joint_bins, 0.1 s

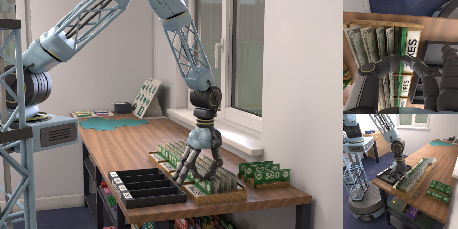R joints 65 44 29 116 -37 29 -154, 503 -382 82, 4 3 -100, -81 59 -1, 1, tips 0 -13 176, 30 98 175, 0 12 178, -30 98 177. Torso joints 517. Base. Camera -819 -1223 539, 79 59 -15, 60 -80 0

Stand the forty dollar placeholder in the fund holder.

131 124 132 129 131 132 126 7 128 126 128 128 128 128 128 130 129 128 126 128 128 128 128 128
